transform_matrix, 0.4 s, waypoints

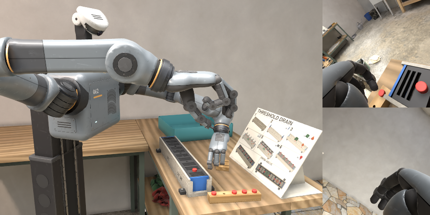R 588 -343 426, 45 22 -87, 79 37 50, 31, tips 17 23 124, 26 71 124, 6 70 124, -13 40 66. L 545 101 109, 0 -2 -100, -1 100 -2, 20, tips 17 -23 108, 27 -75 110, 6 -44 75, -13 -40 66. Base. Camera 645 -904 565, -30 93 -21, 95 31 0
right matrix: -0.428 0.786 0.447 0.588 0.904 0.369 0.215 -0.343 0.004 0.496 -0.868 0.426; gripper: 0.031; thumb: 0.017 0.023 0.124; index: 0.026 0.071 0.124; middle: 0.006 0.070 0.124; ring: -0.013 0.040 0.066
left matrix: -1.000 -0.012 0.001 0.545 -0.012 1.000 -0.016 0.101 -0.001 -0.016 -1.000 0.109; gripper: 0.020; thumb: 0.017 -0.023 0.108; index: 0.027 -0.075 0.110; middle: 0.006 -0.044 0.075; ring: -0.013 -0.040 0.066
base: 0.000 0.000 0.000

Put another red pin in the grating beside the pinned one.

right matrix: -0.428 0.786 0.446 0.588 0.904 0.370 0.216 -0.343 0.005 0.496 -0.868 0.425; gripper: 0.032; index: 0.025 0.070 0.124
left matrix: -0.935 -0.355 0.009 0.624 -0.355 0.934 -0.023 0.069 0.000 -0.025 -1.000 0.070; gripper: 0.010; thumb: 0.018 -0.030 0.105; index: 0.026 -0.062 0.105; ring: -0.013 -0.040 0.067
